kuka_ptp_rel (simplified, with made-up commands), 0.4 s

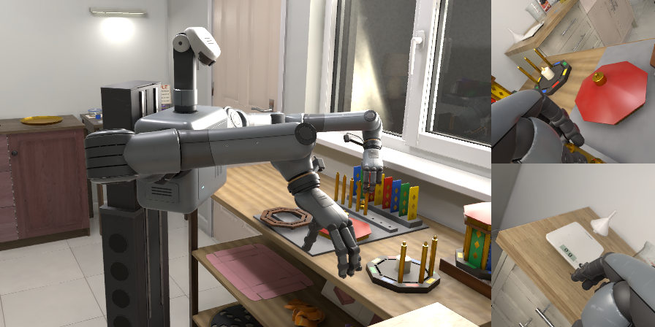R joints 47 103 -36 119 -107 77 -111, 500 -329 227, 0 0 -100, 85 -53 0, 96, tips 17 -13 122, 29 106 123, 6 107 125, -18 107 121. L joints 28 77 -17 76 115 -89 -77, 525 474 121, 1 -1 -100, -21 98 -1, 7, tips 17 -34 124, 25 -59 125, 6 -57 125, -13 -40 67. Torso joints 610. Base. Camera 601 -1248 665, -28 92 -27, 96 29 2

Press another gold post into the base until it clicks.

R: PTP_REL {A1 -0.02, A2 0.07, A3 0.00, A4 0.02, A5 0.04, A6 -0.06, A7 0.00}
L: PTP_REL {A1 0.82, A2 0.89, A3 0.79, A4 0.36, A5 0.57, A6 -1.31, A7 1.16}
L: GRIP(0.0)
L: SET_thumb({thumb_x 1.0, thumb_y -14.3, thumb_z -3.8})
L: SET_index({index_x -1.1, index_y 6.6, index_z -1.8})
L: SET_middle({middle_x 0.0, middle_y 1.1, middle_z -1.6})
L: SET_ring({ring_x 0.0, ring_y 0.0, ring_z -3.1})
